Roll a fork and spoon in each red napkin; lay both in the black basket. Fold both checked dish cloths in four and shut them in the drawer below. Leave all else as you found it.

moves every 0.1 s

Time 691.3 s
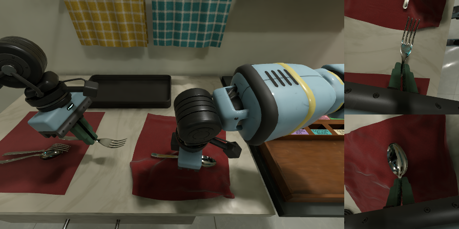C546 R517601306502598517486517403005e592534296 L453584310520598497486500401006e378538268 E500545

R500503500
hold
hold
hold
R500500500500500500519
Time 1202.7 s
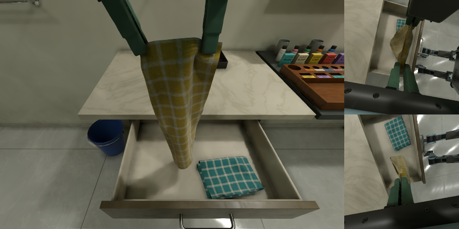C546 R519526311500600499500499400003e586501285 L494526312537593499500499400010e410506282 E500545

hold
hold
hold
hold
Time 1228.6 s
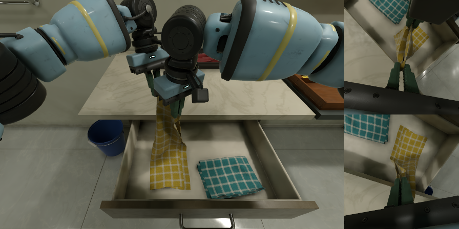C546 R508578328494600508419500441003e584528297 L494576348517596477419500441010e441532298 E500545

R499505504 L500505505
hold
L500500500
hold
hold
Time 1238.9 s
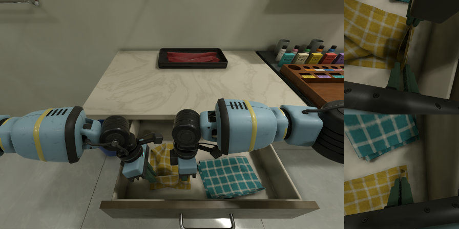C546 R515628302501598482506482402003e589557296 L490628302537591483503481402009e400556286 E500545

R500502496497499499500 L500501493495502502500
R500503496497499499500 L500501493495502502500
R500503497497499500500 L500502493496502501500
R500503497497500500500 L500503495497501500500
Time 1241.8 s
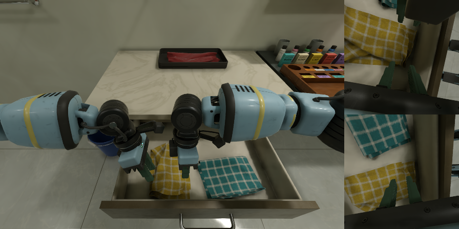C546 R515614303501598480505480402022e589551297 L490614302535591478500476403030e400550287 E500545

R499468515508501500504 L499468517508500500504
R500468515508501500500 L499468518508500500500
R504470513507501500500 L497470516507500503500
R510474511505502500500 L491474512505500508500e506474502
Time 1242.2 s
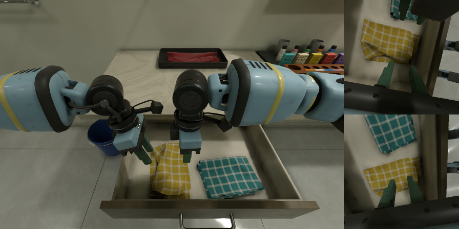C546 R516601309501600491504491400026e591542297 L489601309532594488501487401034e400542287 E500545

R515475509503502500505 L488475509505501511500e507474502
R517476508503501500500 L487476508505501511500e508476502
R516476508503501500500e514485494 L487477508504501511500
R517475508504501500500e514483493 L486476509504501512500
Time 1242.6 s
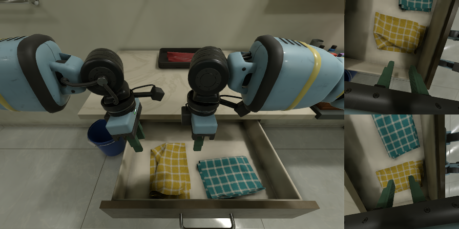C546 R523590313500600496501496400031e597536294 L483590313515599494501494400034e403531288 E500545

R517476508504501500505 L487475509505501512500
R517477508503501500500 L487476509505501512500
R512481507502501500500 L490481507504501509500
R505492503 L495492503
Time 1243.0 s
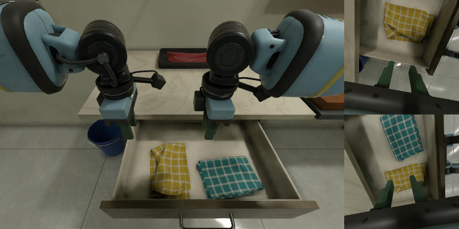C546 R529581316500600500500500400036e602531291 L478581316500600500500500400034e406523287 E500545

L498499501500500501500
R500500500
hold
hold
hold
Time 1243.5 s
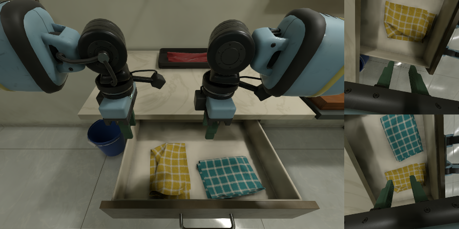C546 R529581316500600500500500400036e603531291 L478581316500600500500500400034e406522287 E500545

hold
hold
R500502491500500500494
R500505481
R500506477500500500494
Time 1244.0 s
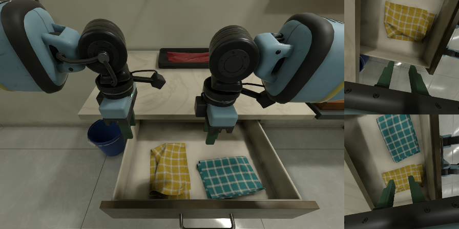C546 R529582311500600500500500400024e604531291 L478581316500600500500500400034e406522287 E500545

R500505477
R500507475500500500495e506499497
R500509473e505500498
R501509472500500500494e504502498
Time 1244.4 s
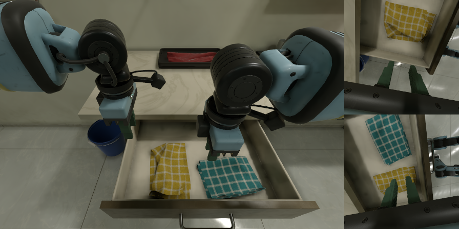C546 R529586299500600500500500400013e606532290 L478581316500600500500500400034e406522287 E500545

R501510471e504502499
R500510471500500500496
R500511471
R500514471
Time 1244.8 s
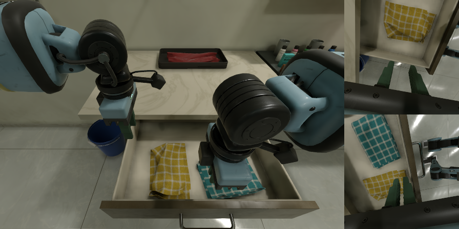C546 R530591287500600501500501400008e607533290 L478581316500600500500500400034e406522287 E500545

R500518470500500500497
R501520469501500500500
R501520470
R500518480501500500500e494507504
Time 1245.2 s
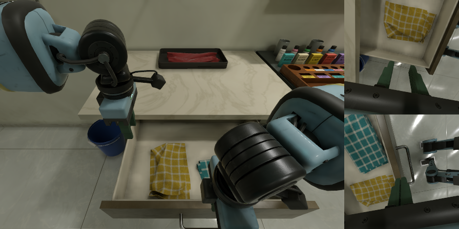C546 R530599274500600502500502400001e605537291 L478581316500600500500500400034e406522287 E500545

R500518489e495507503
R500517493501500500500
R501517494
R501518496501500500500
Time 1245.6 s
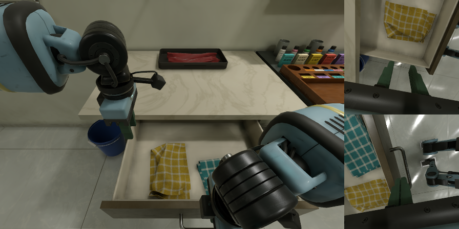C546 R530607271500600503500503400001e603541292 L478582316500600500500500400034e406523288 E500545

R501518498
R500518499501500500500
R500517500
R500511500501500501500
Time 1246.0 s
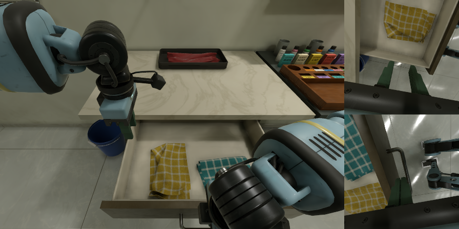C546 R530615270500600505500505400001e603547293 L478582316500600500500500400034e406523287 E500545

hold
hold
hold
R500500503
R500500506
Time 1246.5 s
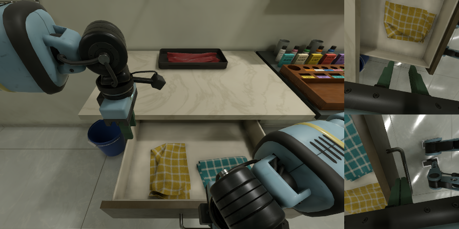C546 R530615271500600505500505400001e603548292 L478582316500600500500500400034e406523287 E500545

R500500508501500500500
R500500509
R500500510501500499500
R500500512502500500500
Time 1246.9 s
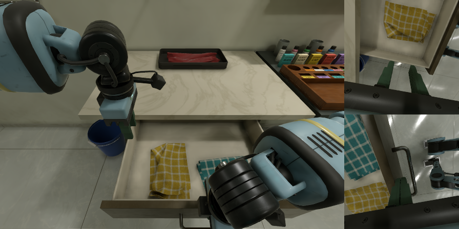C546 R530615274500600506500506400000e604547292 L478582316500600500500500400034e406523288 E500545

R500500515502500500500 L500501500
R500500517502500500500
R500500520502500500500e502495499
R500500522503500500500e502495499
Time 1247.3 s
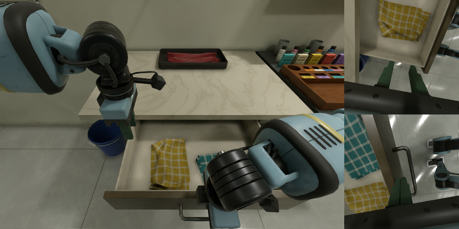C546 R530615281500600508500508400000e605546292 L478582316500600500500500400034e406523288 E500545

R500500524505500500500e502497499
R500500526506500500500e501496500
R500500528507500500500
R500500528508500500500
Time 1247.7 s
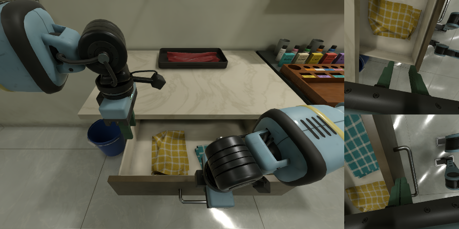C546 R530614292500599516501516401000e606544291 L478581316500600500500500400034e406522287 E500545

R500501529509501500500
R500501529508501500500 L500500500
R500500529508500500500
R500500530508500500500
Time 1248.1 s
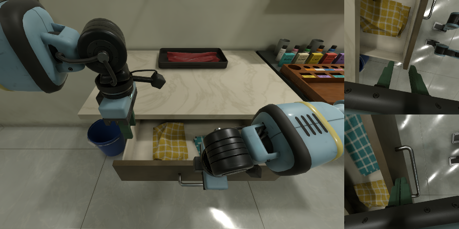C546 R530615304500596528500528404000e606544291 L478581316500600500500500400034e406522287 E500545

R500500530508500500500e499499500
R500501529508500500500e497497501
R500501528509500500500
R500500528509500500500
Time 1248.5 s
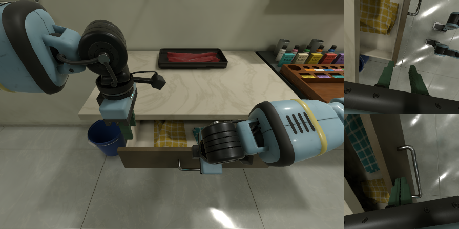C546 R530615317500592539500539408000e605544292 L478581316500600500500500400034e406522288 E500545

R500500528508500500500
R500500527508500500500
R500500524508500500500
R500500523508500500500
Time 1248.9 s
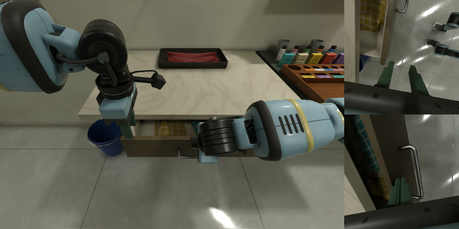C546 R530616328500587550501550413000e604545292 L478581316500600500500500400034e406522287 E500545

R500500522507500500500
R500500521507500500500e495499502
R500500519506500500500
R500500517505500500500
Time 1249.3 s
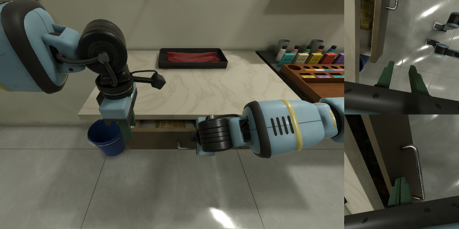C546 R530616337500581558501558419000e603546293 L478581316500600500500500400034e406522287 E500545

R500500514505501500500
R500500512505501500500
R500500511504500500500
R500500510
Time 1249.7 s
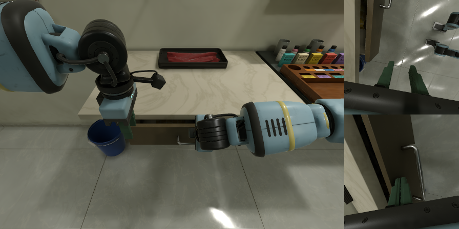C546 R530616342500578563500563422000e602547293 L478581316500600500500500400034e406522287 E500545

R500500506502500501500
hold
R500500500500500500500
hold
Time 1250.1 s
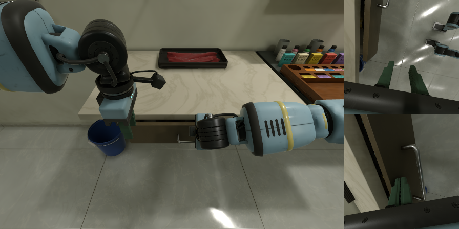C546 R530616344500577564500564423001e602548293 L478581316500600500500500400034e406522287 E500545

hold
R500500501
R500500503
R500500505
R500500506
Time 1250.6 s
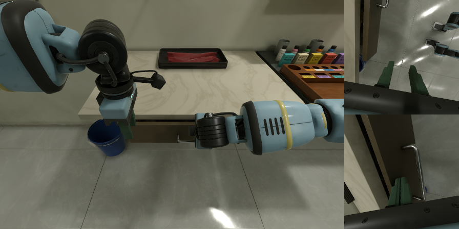C546 R530616345500577564500564423000e601548293 L478581316500600500500500400034e406522287 E500545

R500500507
R500500507
R500500506
R500500506
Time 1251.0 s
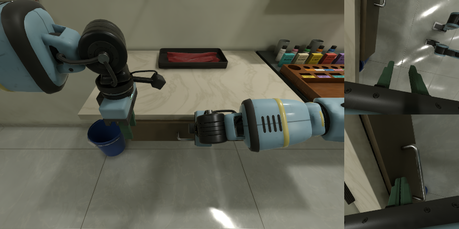C546 R530616347500577564500564423000e601548293 L478581316500600500500500400034e406522287 E500545

R500500506
R500500506
R500500506
R500500507
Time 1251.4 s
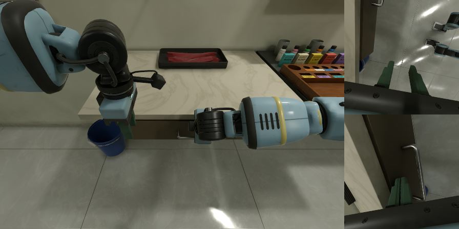C546 R530616349500577564500564423000e600548294 L478581316500600500500500400034e406522287 E500545

R500500507
R500500506
R500500506
R500500506
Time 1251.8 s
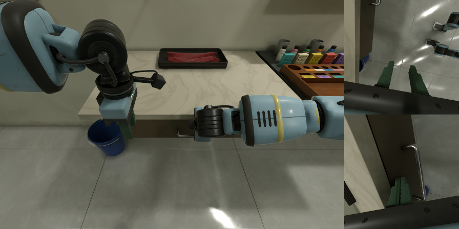C546 R530616352500577564500564423000e600548294 L478581316500600500500500400034e406522288 E500545

R500500508
R500500500
R500501500
hold
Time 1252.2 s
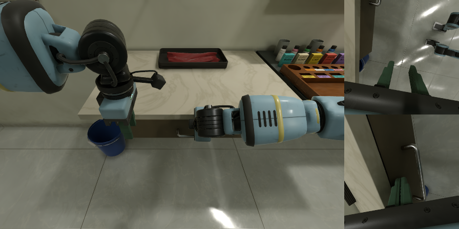C546 R530616351500577564500564423000e600548294 L478581316500600500500500400034e406522287 E500545

hold
hold
hold
R500497496 L500500500500500500509
